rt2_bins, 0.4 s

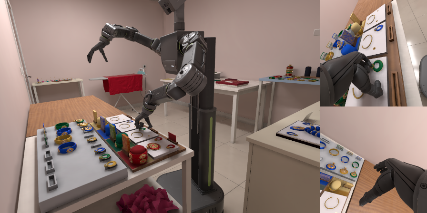R 531 -165 375, 0 0 -100, 100 0 0, 81, tips 13 -10 103, 18 89 104, 3 90 105, -11 90 102, -24 88 86. L 340 122 -9, -10 9 -99, -75 64 14, 28, tips 13 -11 91, 13 -67 91, 5 -37 63, -8 -34 56, -18 -33 50. Base. Camera 554 1036 378, -31 -91 -27, -94 34 -5

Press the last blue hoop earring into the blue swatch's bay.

0 128 128 128 128 128 128 0 128 128 128 128 128 128 128 128 128 128 128 128 128 128 128 134 133 147 127 127 128 155 128 129 128 128 126 127 128 128 128 128 128 128 128 128 128 128 128 128
